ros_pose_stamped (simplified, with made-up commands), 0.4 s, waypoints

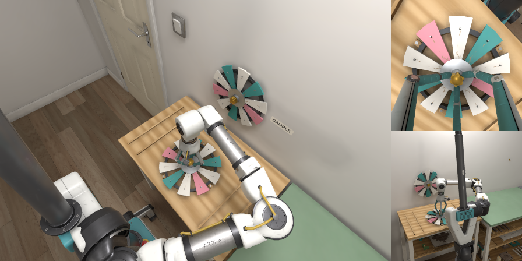R 479 -28 47, 0 0 -100, -13 99 0, 29, tips 0 -21 199, 19 10 199, -18 10 199. Camera 223 -313 867, 40 39 -83, 71 -71 1
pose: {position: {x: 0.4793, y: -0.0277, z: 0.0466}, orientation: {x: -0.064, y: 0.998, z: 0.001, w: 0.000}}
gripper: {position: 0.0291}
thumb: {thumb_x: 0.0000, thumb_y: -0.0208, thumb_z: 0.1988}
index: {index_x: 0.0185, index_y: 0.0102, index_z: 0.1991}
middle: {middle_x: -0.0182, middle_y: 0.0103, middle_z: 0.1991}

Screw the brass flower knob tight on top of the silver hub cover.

pose: {position: {x: 0.4796, y: -0.0279, z: 0.0473}, orientation: {x: -0.344, y: 0.939, z: -0.002, w: 0.000}}
gripper: {position: 0.0346}
thumb: {thumb_x: 0.0000, thumb_y: -0.0235, thumb_z: 0.1989}
index: {index_x: 0.0216, index_y: 0.0123, index_z: 0.1991}
middle: {middle_x: -0.0208, middle_y: 0.0119, middle_z: 0.1992}
